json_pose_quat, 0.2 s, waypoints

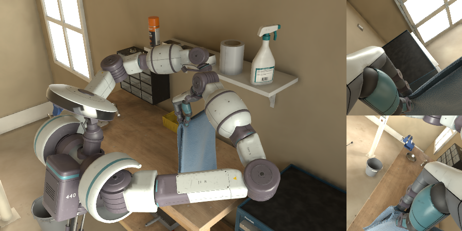R 497 -54 464, 0 -1 -100, 0 100 -1, 4, tips 20 37 154, 30 62 155, 6 62 155. L 684 -67 466, 1 0 -100, 0 100 0, 4, tips 21 -37 154, 30 -62 155, 6 -62 155. Camera -391 -1009 1255, 57 65 -50, 74 -67 -3
{"right": {"position": [0.497, -0.054, 0.464], "rotation": [0.002, -0.002, 1.000, -0.003], "gripper": 0.004, "thumb": [0.020, 0.037, 0.154], "index": [0.030, 0.062, 0.155], "middle": [0.006, 0.062, 0.155]}, "left": {"position": [0.684, -0.067, 0.466], "rotation": [0.004, 0.000, 1.000, 0.000], "gripper": 0.004, "thumb": [0.021, -0.037, 0.154], "index": [0.030, -0.062, 0.155], "middle": [0.006, -0.062, 0.155]}}

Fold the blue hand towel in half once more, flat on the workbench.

{"right": {"position": [0.496, -0.053, 0.465], "gripper": 0.000, "thumb": [0.026, 0.077, 0.139], "index": [0.028, 0.038, 0.144], "middle": [0.007, 0.050, 0.149]}, "left": {"position": [0.684, -0.066, 0.467], "gripper": 0.000, "thumb": [0.026, -0.076, 0.139], "index": [0.028, -0.038, 0.144], "middle": [0.007, -0.049, 0.148]}}
